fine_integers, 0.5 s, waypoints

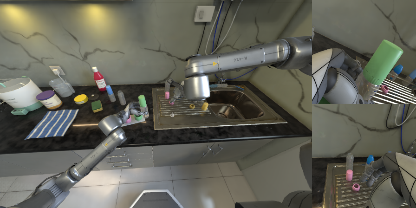R 574 -112 1093, 28 35 -89, 87 -48 9, 56, tips 13 15 134, 26 87 135, 7 87 135, -11 44 71. L 584 56 983, 26 -88 -40, -96 -27 -4, 35, tips 14 -24 134, 25 -73 136, 7 -77 135, -11 -77 131. Camera 137 -2 1466, 71 -2 -70, -3 -100 0
57390,-11158,109334,-24910,-15053,-6549,5602,1271,1481,13405,2562,8688,13538,657,8718,13543,-1086,4354,7097,58360,5628,98306,17377,-13501,11697,3466,1423,-2417,13407,2522,-7332,13573,663,-7675,13529,-1134,-7672,13133

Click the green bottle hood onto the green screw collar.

57342,-11156,109308,-24923,-15056,-6548,5596,1288,1489,13408,2607,8692,13520,653,8725,13540,-1087,4353,7032,60838,10785,98710,17990,-13397,11734,1918,1328,-3100,13318,2483,-7041,13459,660,-7438,13508,-1121,-7460,13089
